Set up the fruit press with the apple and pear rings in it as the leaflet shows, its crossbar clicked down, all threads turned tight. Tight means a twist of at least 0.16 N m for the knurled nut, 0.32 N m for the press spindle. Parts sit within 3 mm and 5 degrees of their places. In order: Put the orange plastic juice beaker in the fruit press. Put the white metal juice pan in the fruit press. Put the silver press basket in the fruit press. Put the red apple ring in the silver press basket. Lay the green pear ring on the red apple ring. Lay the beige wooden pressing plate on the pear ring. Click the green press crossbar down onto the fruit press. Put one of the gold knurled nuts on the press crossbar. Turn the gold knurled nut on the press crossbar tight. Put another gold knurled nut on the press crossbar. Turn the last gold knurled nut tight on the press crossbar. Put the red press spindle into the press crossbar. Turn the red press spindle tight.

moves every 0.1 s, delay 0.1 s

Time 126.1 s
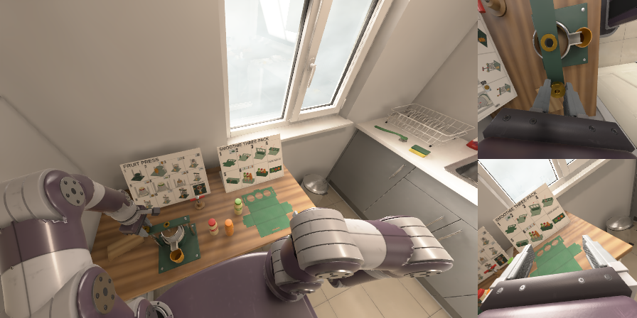C544 R575665328494529595596529498094e577580272 L405670314500600500486500401027e424554281

L500500499500558501500
L500500499500558501500
L500500499500558501500
L500500499500559501500
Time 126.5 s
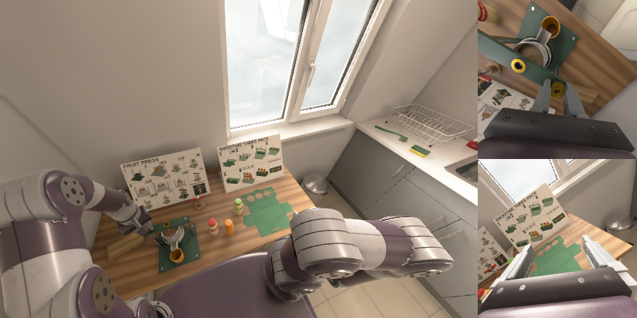C544 R575665328494529595596529498094e577580272 L405670314500600500417500445027e424555281

L500500499500559501500
L499500499500558501500
L499500499500558501500
L499500499500558501500
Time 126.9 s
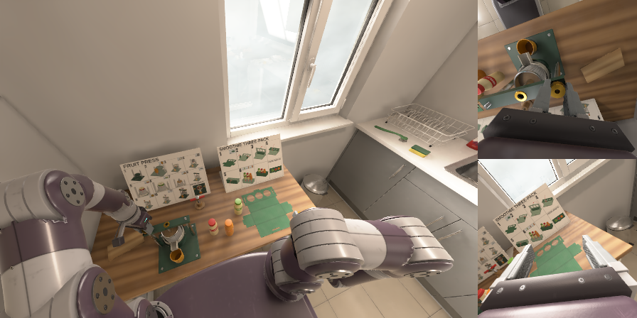C544 R575665328494529595596529498094e577580272 L405670314501600500403501525027e423555281

Re499500500 L499500499500559501500e499498503
L499500499500559501500
L499500499501558501500
L499500499501558501500
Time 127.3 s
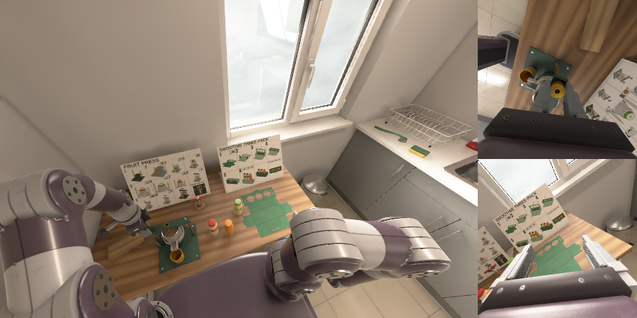C544 R575666328493529596596529498094e577581272 L405671314501600499455501589027e423555282

L499500499501558501500
L499500499501559501500
L499500500501559501500
L499500500501554501500
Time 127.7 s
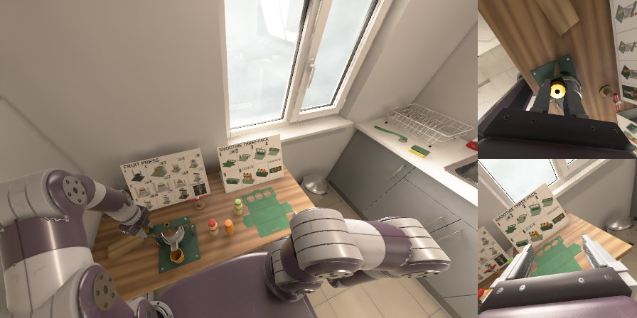C544 R575666328494529595596529498094e577581272 L405671314500600499537501593027e423555282

L499500500501534501500
L499500499501514500500
hold
hold
